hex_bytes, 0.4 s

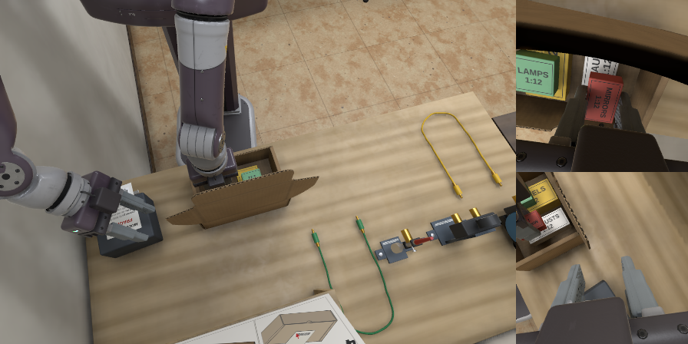R -210 545 112, 55 82 -14, -6 -13 -99, 45. L -84 649 228, 1 100 0, -96 1 -29, 34. Base. Camera 729, 1 93 37, 100 -2 0

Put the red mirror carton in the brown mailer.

7FD80480280080080085782F8079677EE7F381EB7B800800800
